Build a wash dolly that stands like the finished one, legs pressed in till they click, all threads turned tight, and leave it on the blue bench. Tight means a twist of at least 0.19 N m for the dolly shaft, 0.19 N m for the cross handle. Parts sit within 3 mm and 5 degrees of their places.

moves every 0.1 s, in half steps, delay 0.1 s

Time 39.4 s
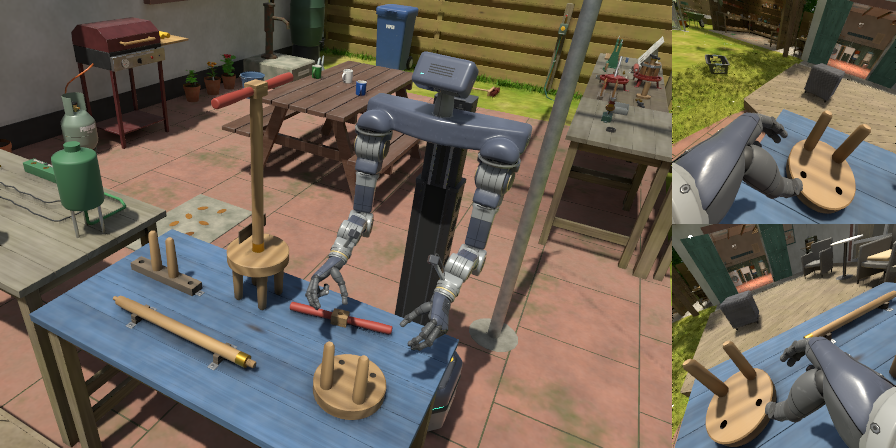C531 R511738538525561425406499467066t515506625i524587625m507588625r490540566l478539559e538740653 L565737508426565485482503598066t515494624i523412625m506413625r490459566l478461559e629740603

R515500603497504500500 L554502585500498503500
R513498604499502498500 L553502583501496504500
R512494603499502498500 L551500584501496504500
R509492602499502498500 L550496586501494504500
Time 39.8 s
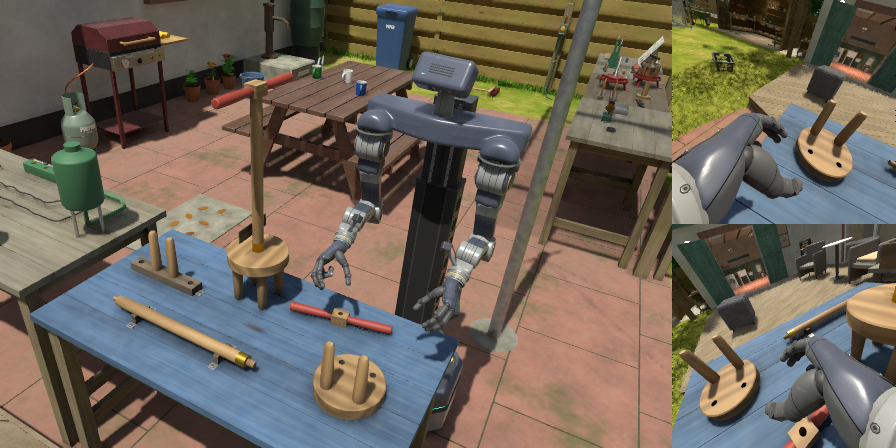C531 R514737561524560424405499470066t515506625i524588625m507588625r490540566l478539559e548738675 L577737526424563483479502598066t515494624i523412625m506413625r490460566l479461560e642739622

R506490602e559452594 L550494586501492504500
R508488598502500499500e552442589 L549492581501492504500
R506490589e540436586 L544490572501494504500
R506492569e524442570 L533492555501494502500
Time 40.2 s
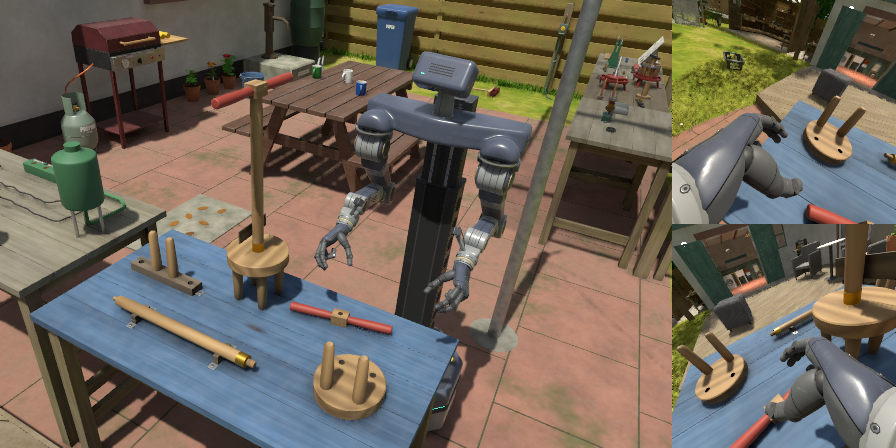C531 R516735583523560423404500471066t515506625i524588625m507588625r490540566l478539559e560728696 L588735544423560478473501596066t515494624i523412625m506413625r490460566l479461560e656728645

R503494546e513456549 L522496538
R502498522e506476523 L511498517501498502500
Re501494507 L502500503
hold
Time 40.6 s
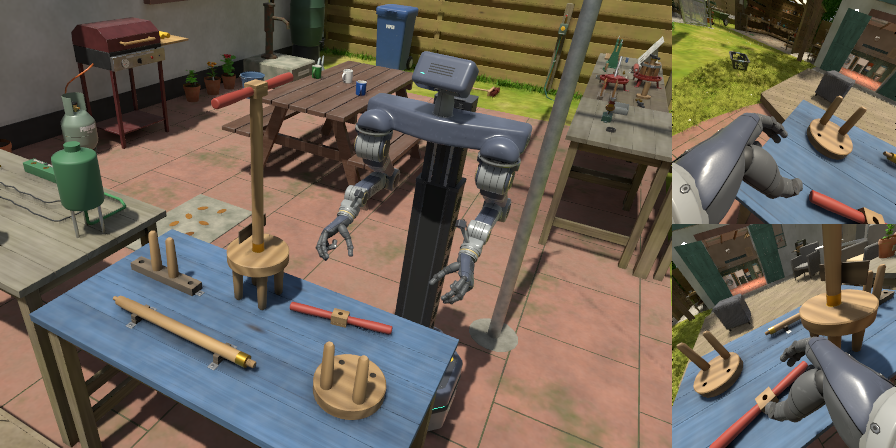C531 R516734591523560423404500470066t515506625i524588625m507588625r490540566l478539559e564718708 L592734551423560476470500596066t515494624i523412625m506413625r490460566l479461560e661718656

R500500500
hold
hold
hold
R499502498 L500502500
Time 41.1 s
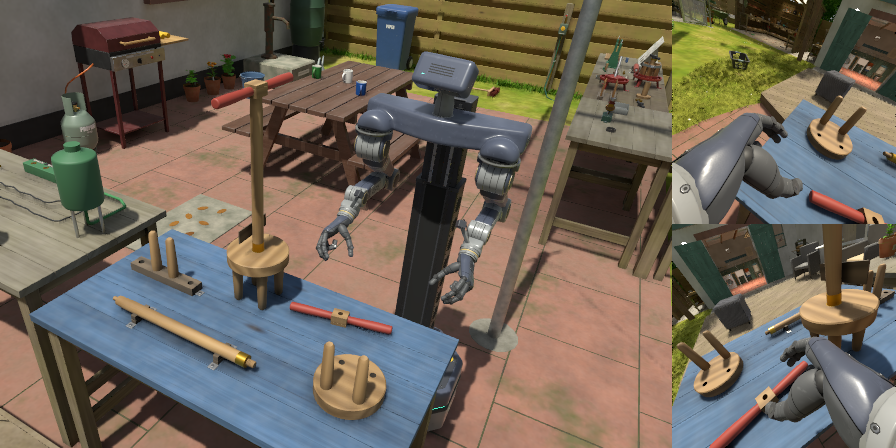C531 R516734591524560424405500470066t515506625i524588625m507588625r490540566l478539559e564718708 L592734551423560477471500596066t515494624i523412625m506413625r490460566l479461560e661718656

R500504497 L502504499
hold
R500500500 L500500500
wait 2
L500500500 B499497500
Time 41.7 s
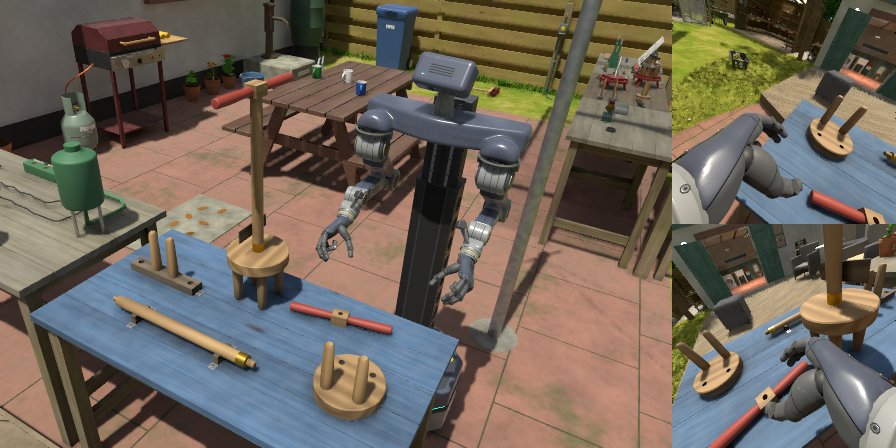C531 R516735591524560424404500470066t515506625i524588625m507588625r490540566l478539559e564718708 L592735551423560477471500596066t515494624i523412625m506413625r490460566l479461560e661718656

B495489500
B491477500
B486465499
L493496508499500498500 B482456499
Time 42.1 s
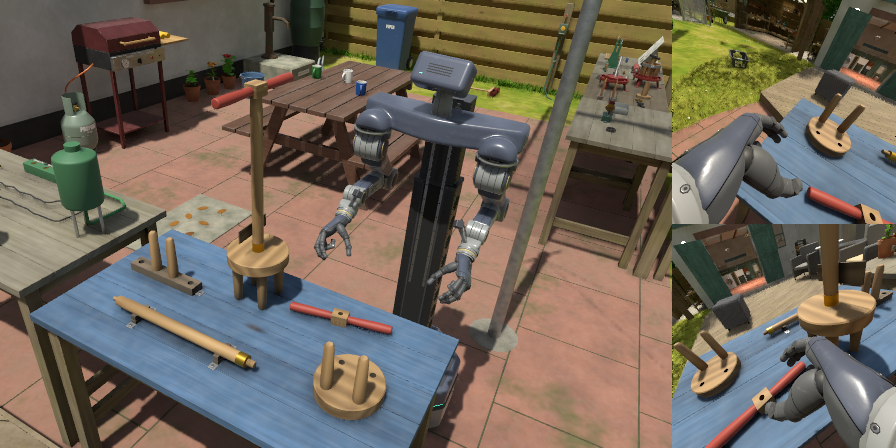C531 R514735594523560424404499470066t515506625i524588625m507588625r490540566l478539559e560718712 L589735554423560477471499596066t515494624i523412625m506413625r490460566l479461560e657718660

B479449499
B477445499
B476443499
B477445499
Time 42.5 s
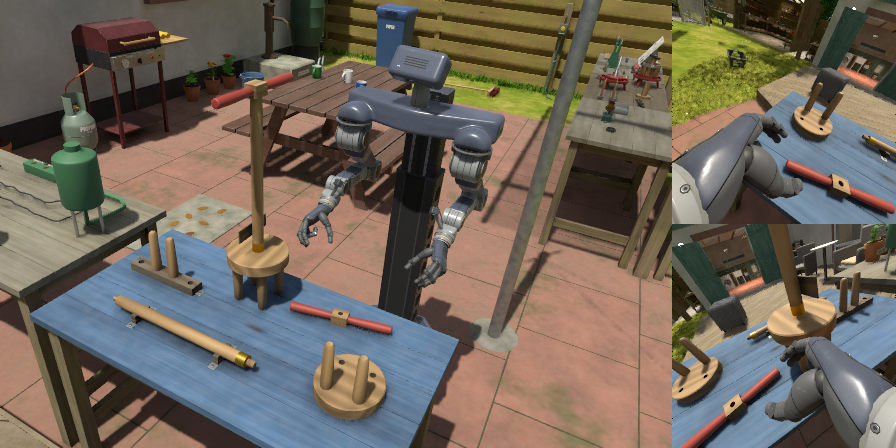C531 R498735614523560424404500471066t515506625i524588625m507588625r490540566l478539559e546718730 L573735573423560477471500596066t515494624i523412625m506413625r490460566l479461560e642718678

B479449499
B482455499
B485463499
B489474499
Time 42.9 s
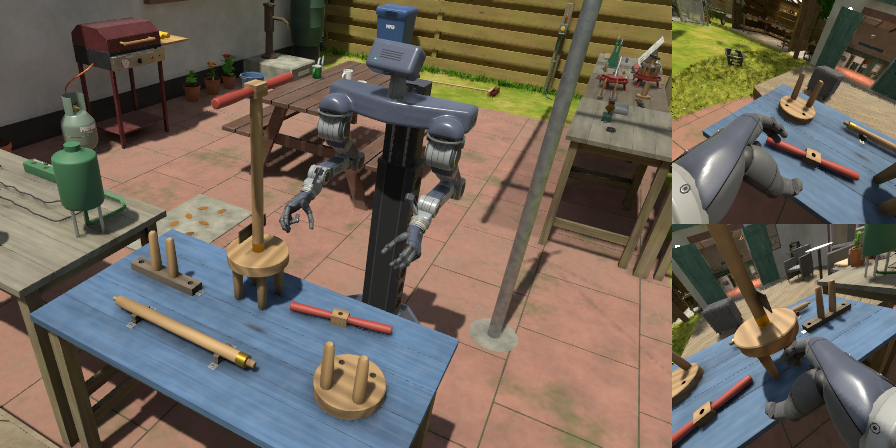C531 R481735634523560423404500471066t515506625i524588625m507588625r490540566l478539559e530718749 L557735593424560477471500596066t515494624i523412625m506413625r490460566l479461560e626718697

B494486500
L505502496 B499495500
B501494500
B501486500
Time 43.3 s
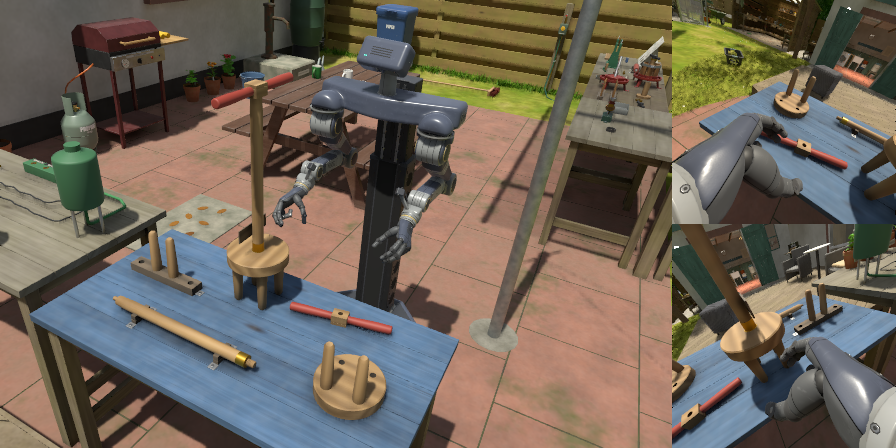C531 R476735640523560423404500471066t515506625i524588625m507588625r490540566l478539559e525718756 L551735599423560477471500596066t515494624i523412625m506413625r490460566l479461560e621718704

B501476500
B502467500
B502460500
B502454499
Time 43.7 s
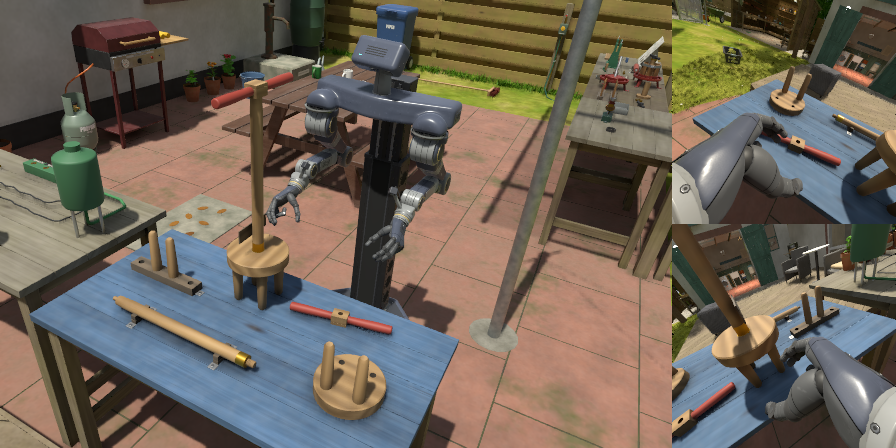C531 R468734643523560423404499471066t515506625i524588625m507588625r490540566l478539559e516718760 L543735603423560477472500596066t515494624i523412625m506413625r490460566l479461560e612718708

B502448499
B503443499
B503440500
B503437500
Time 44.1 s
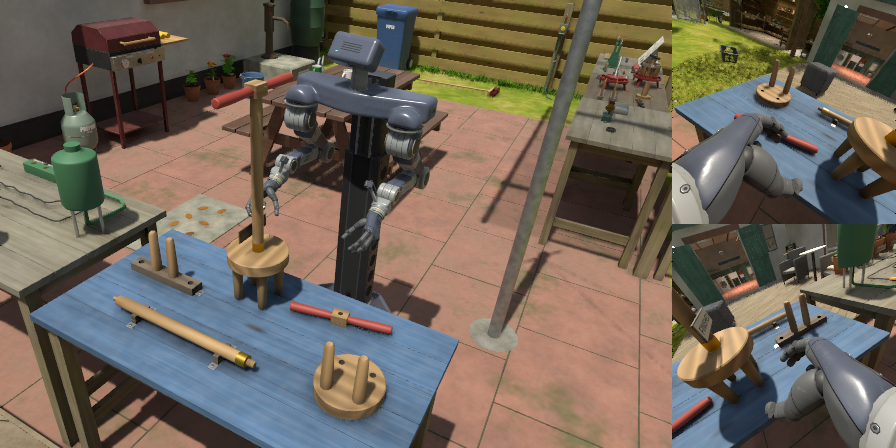C531 R447735653523560423404500471066t515506625i524588625m507588625r490540566l478539559e496718770 L523735613423560478472500596066t515494624i523412625m506413625r490460566l479461560e592718717

B503434499
B504432499
B504433499
B503434500
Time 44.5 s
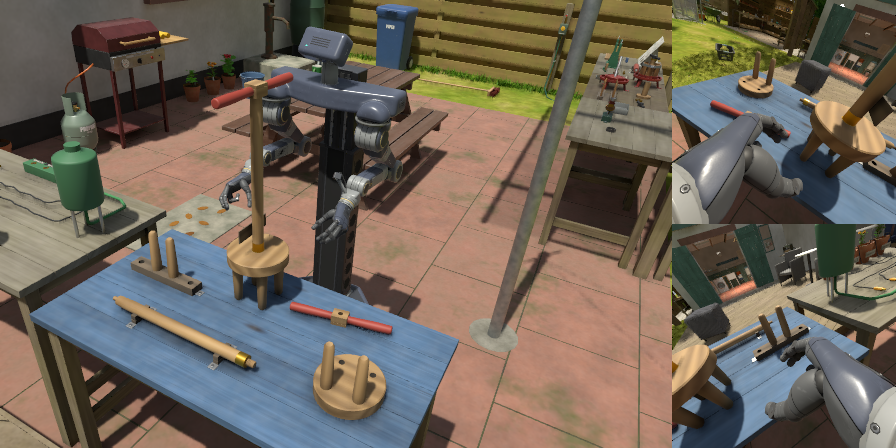C531 R421735667523560423404500472066t515506625i524588625m507588625r490540566l478539559e469718782 L496735626423560478472500596066t515494624i523412625m506413625r490460566l479461560e566718730

B503436500
B503439499
B503443499
B502448500
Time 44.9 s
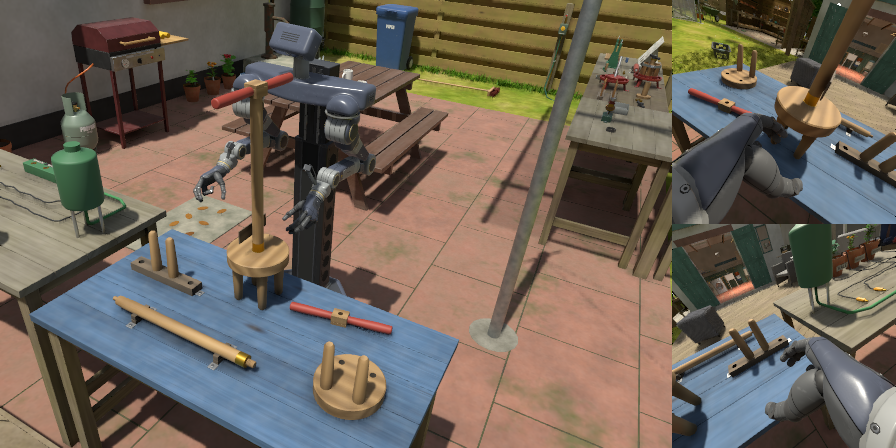C531 R391735681523560423404500472066t515506625i524588625m507588625r490540566l478539559e438718798 L466735640423560478472500596066t515494624i523412625m506413625r490460566l479461560e534718745

B502454500
B502460499
B502467499
B502475500
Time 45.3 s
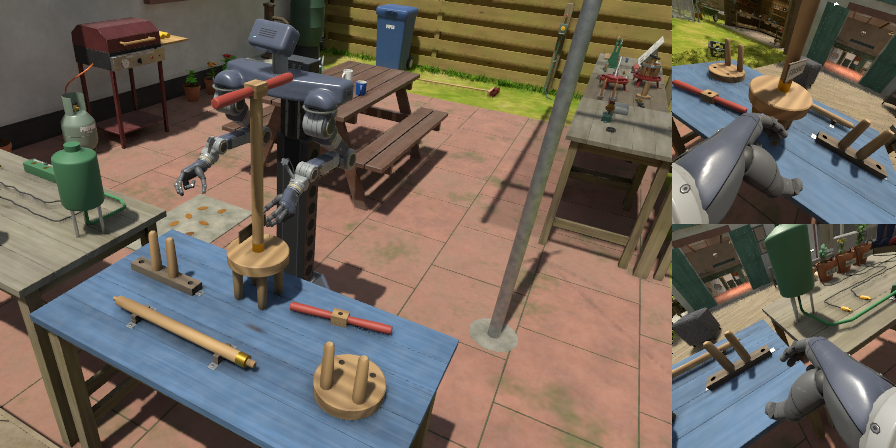C531 R375735689523560423404500472066t515506625i524588625m507588625r490540566l478539559e425718804 L450735648423560478472500596066t515494624i523412625m506413625r490460566l479461560e521718752

B501484500
B500492500
hold
hold
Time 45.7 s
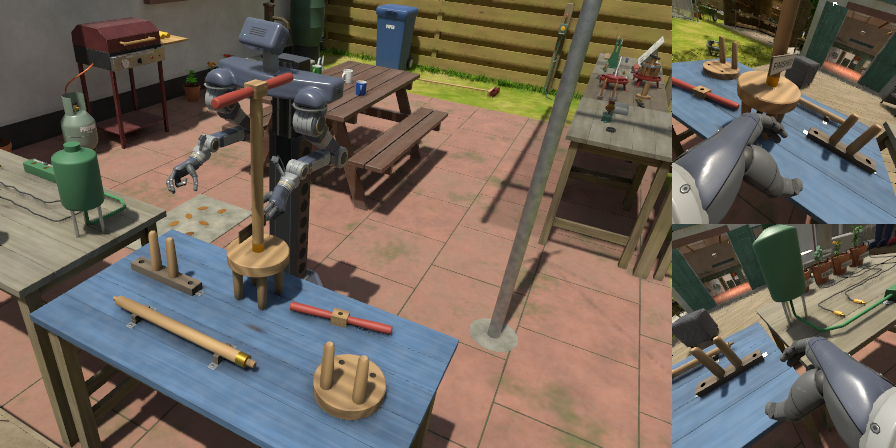C531 R368735692523560423404500472066t515506625i524588625m507588625r490540566l478539559e418718808 L443735651423560478472500596066t515494624i523412625m506413625r490460566l479461560e514718755

hold
hold
hold
R494502477500498500500 L479502486499506496500
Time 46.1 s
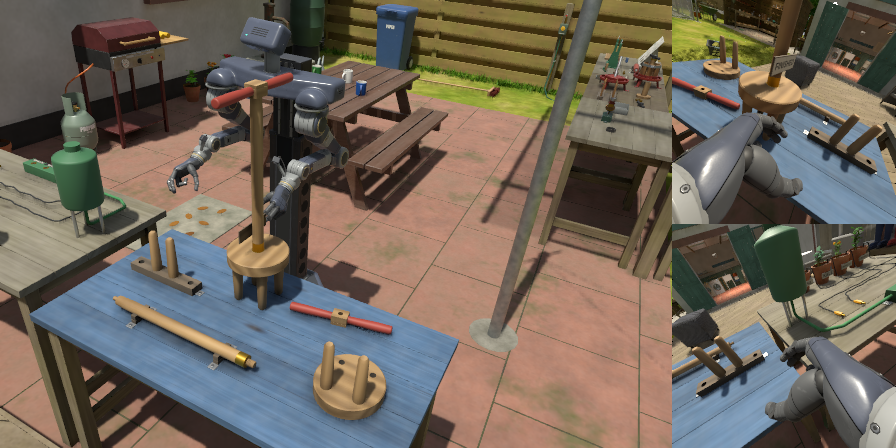C531 R368735692522560423404500472066t515506625i524588625m507588625r490540566l478539559e418718808 L443735651423560478472500596066t515494624i523412625m506413625r490460566l479461560e514718755

R490504449501494502500 L458504469497510492500
R485506423501492504500 L434506452497514492500
R479506405501490504500 L419506442498514491500
R475506397502488503500 L412504437498512491500
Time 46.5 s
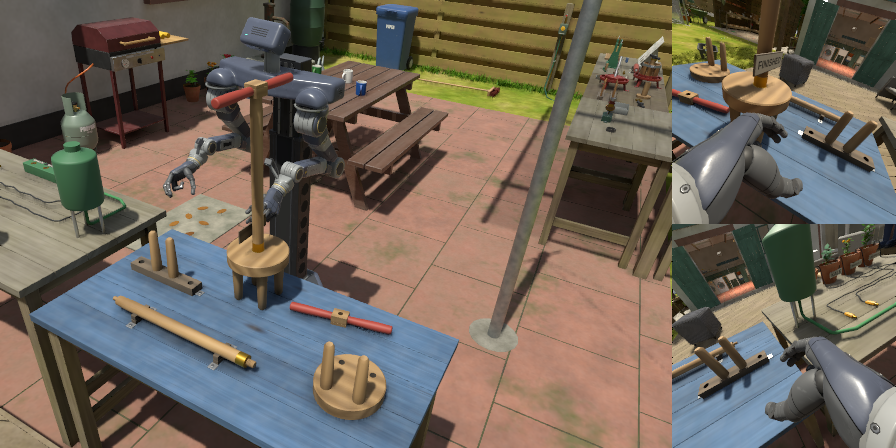C531 R367736682524561424405498468066t515506625i524588625m507588625r490540566l478539559e412728797 L435736645424563482479503598066t515494624i523412625m506413625r490460566l479461560e508728743

R474504396502490503500 L415504434499512493500
R475502397502490503500 L418502432499510496500
R474500399503490500500 L423498428499506498500
R474498399502492499500 L425498424500504500500
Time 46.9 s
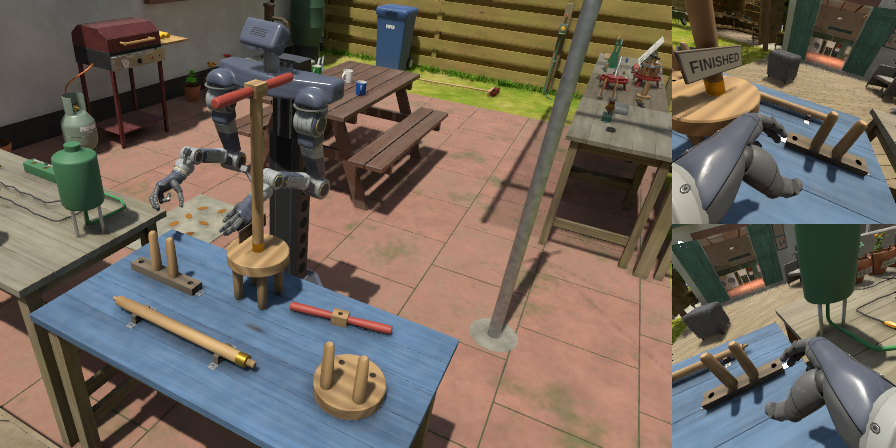C531 R360737656530563428409497459066t515506625i524588625m507588625r490540566l478539559e397740766 L413737628427567489489504599066t515494624i523412625m506413625r490460566l479461560e490740713

R474500399502494499500 L427498423501504502500
R476504402503496500500 L431502425502502503500
R482506410502496499500 L438506431504498505500
R494510431 L450510453502498506500
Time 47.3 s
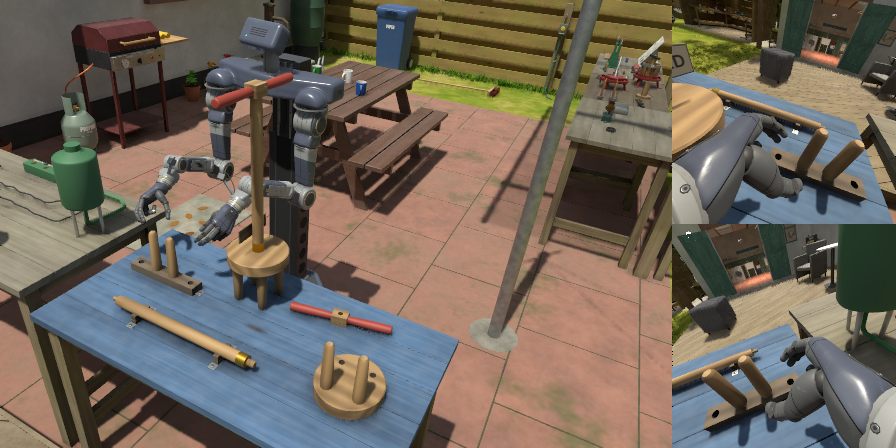C531 R355738633535564431411499454066t515506625i524588625m507588625r490540566l478539559e389738744 L397738611426567492491502600066t515494624i523412625m506413625r490460566l479461560e477738695

R501512456500498500500 L465514474502498506500
R504508482 L483510491
hold
hold
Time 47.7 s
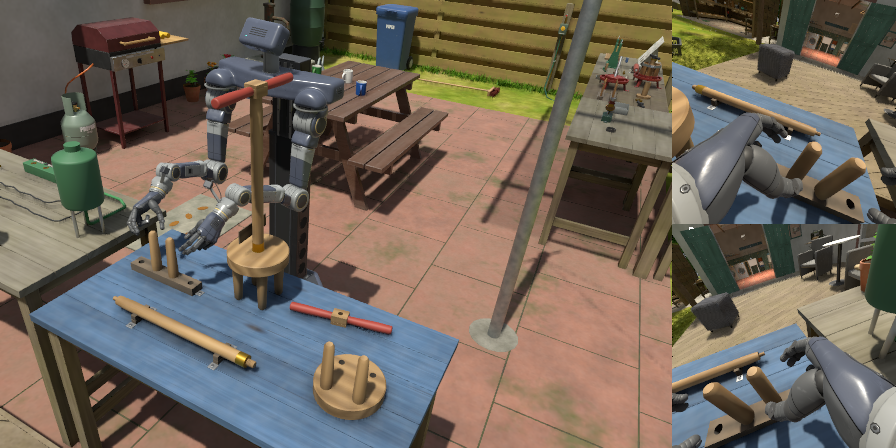C531 R355740624536564432412500453066t515506625i524588625m507588625r490540566l478539559e387737740 L390740605424565493490500600066t515494624i523412625m506413625r490460566l479461560e474737692

hold
hold
hold
L502498503
R501498502
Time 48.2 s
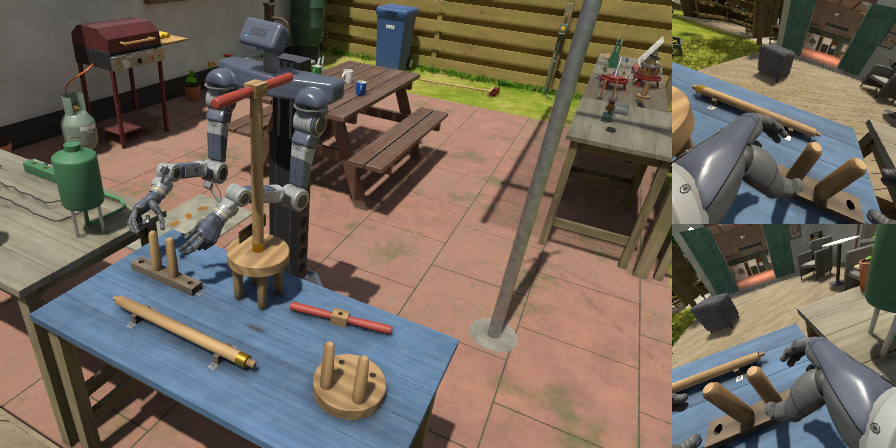C531 R355740625536564432412500453066t515506625i524588625m507588625r490540566l478539559e387737740 L390740605424564492490500599066t515494624i523412625m506413625r490460566l479461560e474737692

hold
hold
R509512488t500504500i500494500m500495500 L487510500t500495500i501506500m501505500
R516524475 L470524498
R521530468t500504500m500495500 L463532498t500495500i500506500m500505500
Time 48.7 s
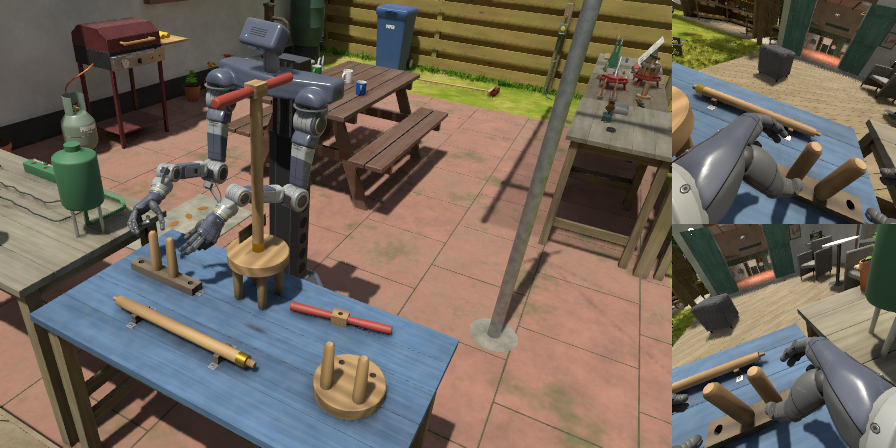C531 R356742623536564432412500453062t515508625i524585625m506585625r490540566l478539559e387737739 L388742605424565492490500600062t515492624i524415625m506415625r490460566l479461560e473737691

R520530467t500504500i500495500m500495500 L463532498t500495500i500506500m500505500
R518528471t500504500i500495500m500495500 L466528499t500496500m500505500
R515524478t499504500i500495500m500495500 L472522499t500496500i500505500m500505500
R510512487t499504500i500495500m500495500 L483512501498500501500t500496500i500505500m500505500
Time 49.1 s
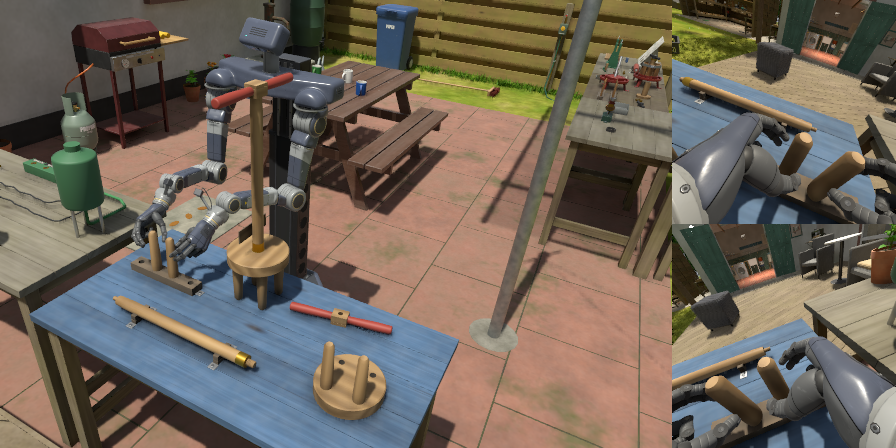C531 R359748616536564432412500453053t516512625i524579625m506580625r490540566l478539559e387736736 L381748605424565493490500600051t515487624i524422625m506421625r490460566l479461560e471736690

Rt500504500i500495500m500495500 Lt500496500m500505500
Rt500504500i500495500m500495500 Lt500496500i500504500m500505500
Rt500504500i500495500m500495500 Lt500496500i500504500m500505500
Rt500505500i500496500m500495500 Lt500496500i500504500m500505500
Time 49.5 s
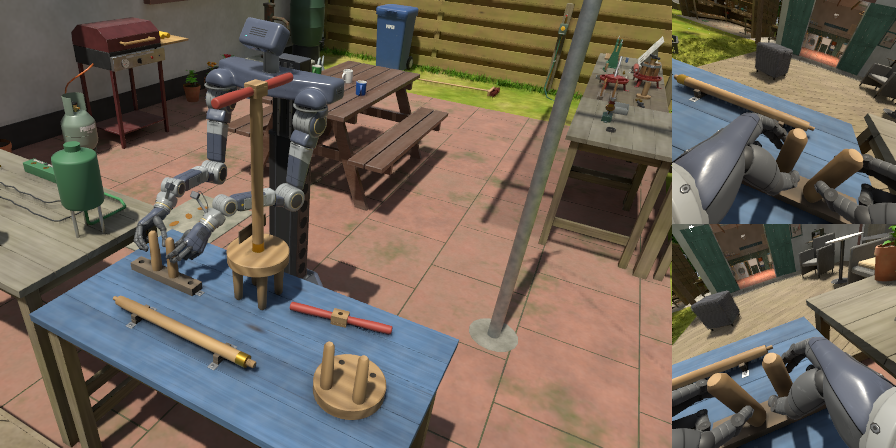C531 R361750614536564432412500453041t515517625i524572625m506573625r490540566l478539559e388736735 L379750604424564492490500600039t515482624i524427625m506428625r490460566l479461560e470736689

Rt500505500i500496500m500495500 Lt500496500i500504500m500505500
Rt500505500i500495500m500495500 Lt500495500i500504500m500505500
Rt500505500m500495500 Lt500495500i500504500m500505500
Rt500505500i500495500m500495500 Lt500495500i500504500m500505500
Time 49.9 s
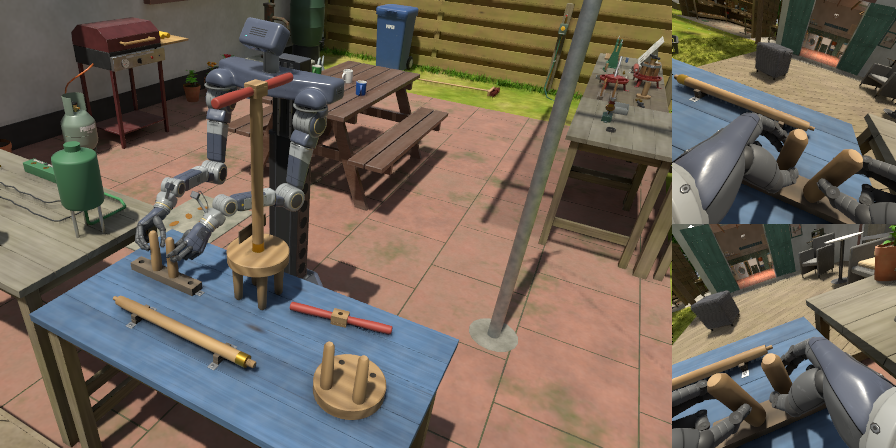C531 R361750614536564432412500453031t515522625i524568625m506568625r490540566l478539559e388736735 L379750604424564492490500600031t515478624i524432625m506433625r490460566l479461560e470736689

Rt500501500i500495500m500501500 Lt499500500i500504501m500500499
Rt500504499i500499500m500498499 Lt500498499i499500500m500502499
Rt501510498i499498499m500496498r500500498l501500499 Lt500492498i499502499m500504498r500500499l500500499
Rt501516496i499495498m500493498r500500497l501500497 Lt501485497i499504498m500507498r500500497l501500497
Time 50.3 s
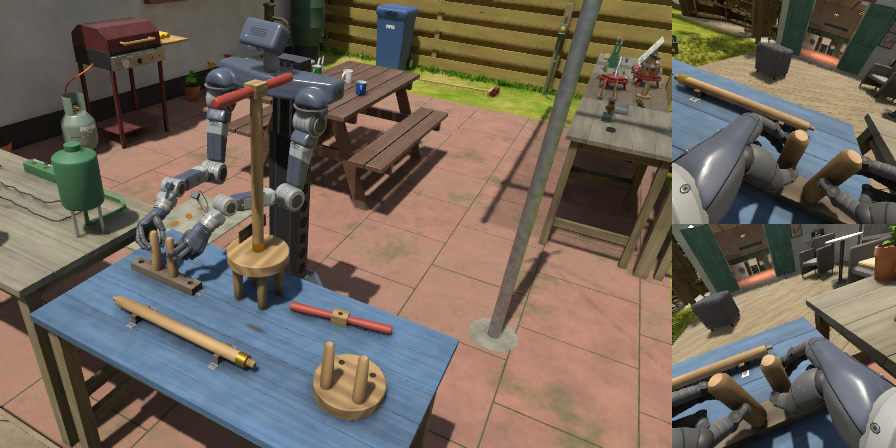C531 R361750614536564432412500453028t515522625i524565626m506567625r490540566l478539559e388736735 L379750604424564492490500600028t515478625i524434626m506434625r490460566l479461560e470736689

R502498503t501514497 Lt501484496i500506498m499508497
Ri499493498m499493498r500500497 Lr500500497
Rt501513497r500500497l501501498 Lr500500497l501500497
Rm499492497l501501498 Lt501486497
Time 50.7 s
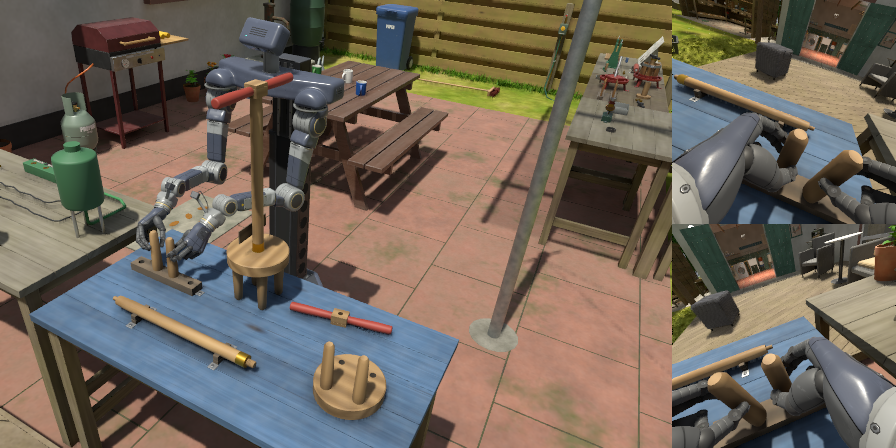C531 R361750614536564432412500453026t515525624i524565625m506566625r490540562l479539556e388736736 L379750604424564492490500600025t515475624i524434625m506435625r491460563l479461557e470736689

Rr500500497l500501498 Lr500500497
R501488502t501514496l500500498 L501488502r499500497l500500498
R501472502t501515496i499493498r500501497l500500498 L501472502
R501458502l500501498 L501458502
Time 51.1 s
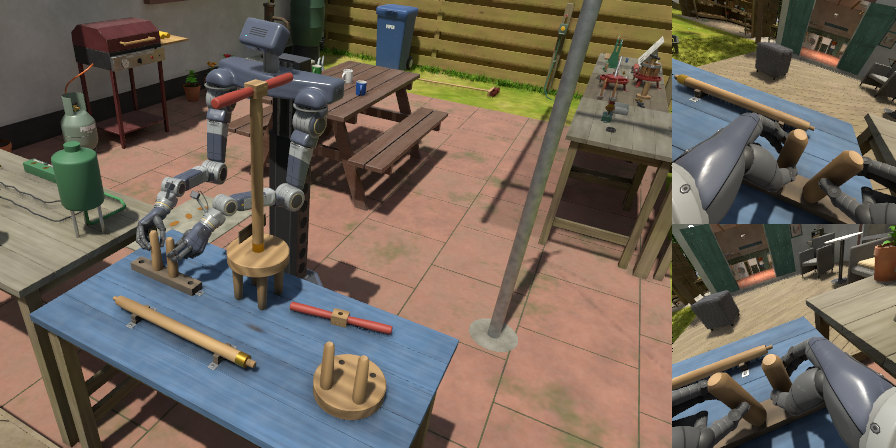C531 R361749614536564432412500453026t515525624i523565625m506566625r490540560l479540554e388736735 L379749604424564492490500600025t515475624i524434625m506435625r491460560l479461554e470736689

R500454503r500501498l500501498 L502452503r500499498l500499498
R502458519498502501500 L516456510500500503500
R507470548497504505500r500501499l500501499 L540464525498500504500
R512480577495504507500 L563476542498500504500
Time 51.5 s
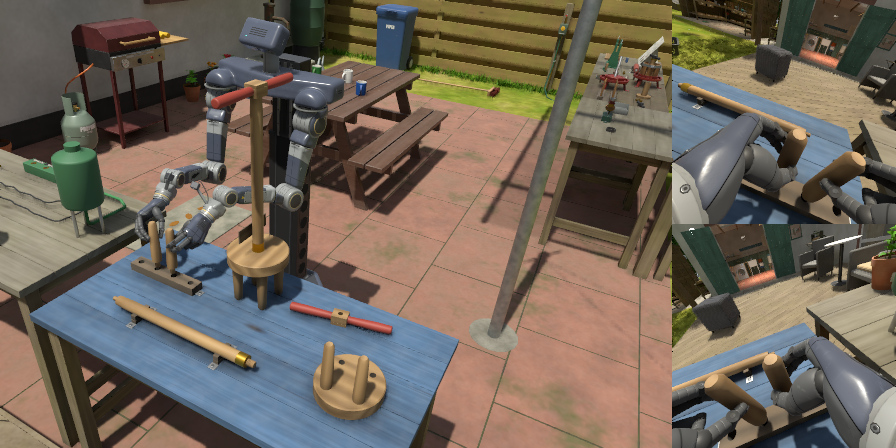C531 R361740616535564432411499454026t515525624i523565625m506566625r490541557l478541551e388736735 L380740605423564492490500599025t515475624i524434625m506435625r490460557l479460552e470736689

R515486593495506504500 L579486552498500504500i499507499m500507498r500499499l500499499
R512492600495506504500r499501499 L585492556497500505500
R512496600495504504500 L586496557
R512498600497504502500 L585500556500500503500i499507498r499498499l500499500
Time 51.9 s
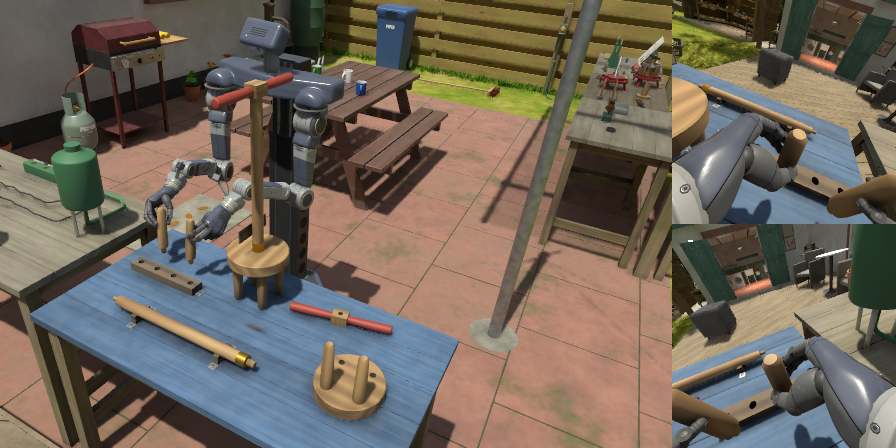C531 R363737637529563428409493458026t515525624i523565625m506566625r490542556l478542551e394740757 L399736617421561490490502599025t515475624i524434626m506435625r490459556l478459551e484740705

R511498601498504501500 L585502556500498503500
R511498601497506500500 L584502558498496504500
R511498601497506500500 L585500560500496503500
R511498601499508498500 L582500563501494502500
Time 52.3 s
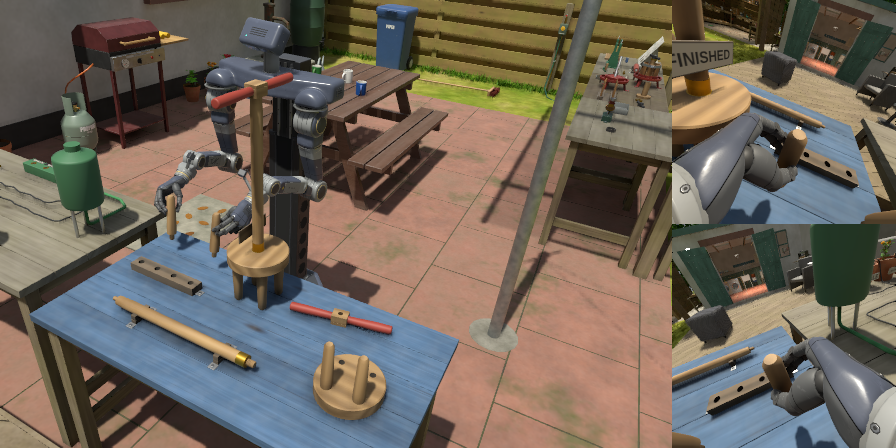C531 R365737657526562426408492462026t515525624i523565625m506566625r489543556l478542551e399739774 L415737628420559488488503599025t515475624i524435626m506435625r490457556l478458551e494739720

R510496599499510496500 L579498562500492500500
R507494596499510493500 L575496563502488499500
R506492592503510490500 L569492562503484498500
R505492578503508490500 L558490554504486499500
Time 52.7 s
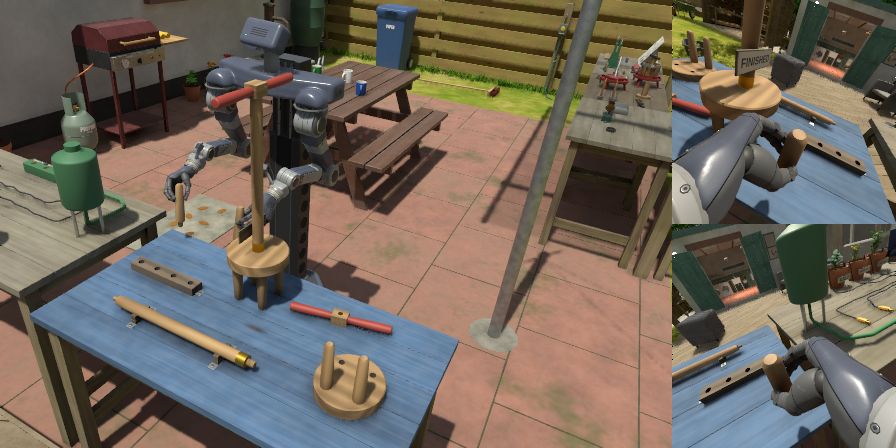C531 R367736679522560423405495468026t515525624i523565625m506566625r489543556l478542551e408729797 L433736642421559483481502598025t515475624i524435625m506435625r490457556l478458551e506730742

R505494555501504494500 L541492539504490499500
R503498533500502497500 L525496521502494499500
L511498507
hold
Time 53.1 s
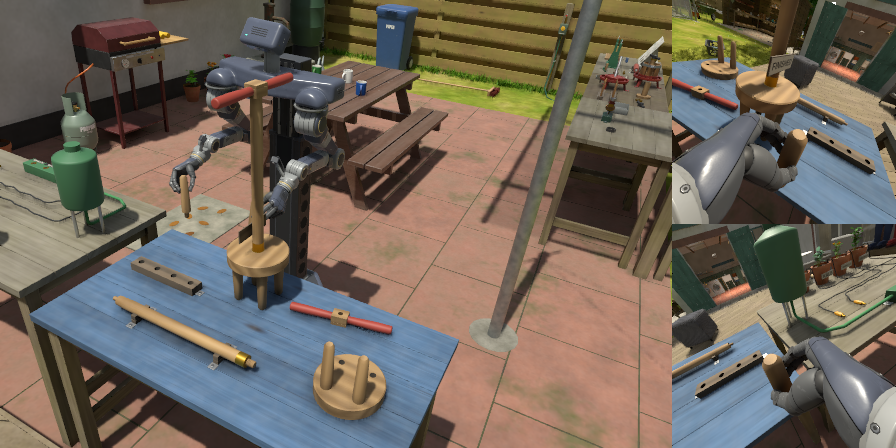C531 R368735692522560423404500472026t515525624i523565625m506566625r489543556l478542551e414718809 L443735650423560478473500596025t515475624i524435625m506435625r490457556l478458551e510719756

hold
hold
hold
hold
hold
